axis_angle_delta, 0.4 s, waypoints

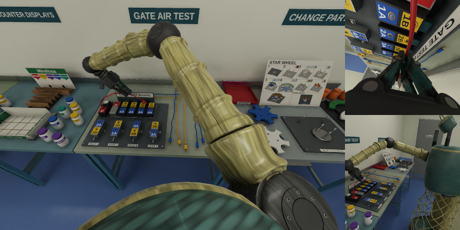R 866 -145 144, -32 -54 -78, 85 -52 1, 4. Base. Head -30 46. Camera 119 -40 671, 60 -35 -72, -50 -87 0

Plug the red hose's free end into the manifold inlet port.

position: -1.4 -0.2 -2.0; rotation: 0.89 -0.46 -0.03 8.7; gripper: 0.0
base: 0.0 0.0 0.1
head: 0.2 0.0
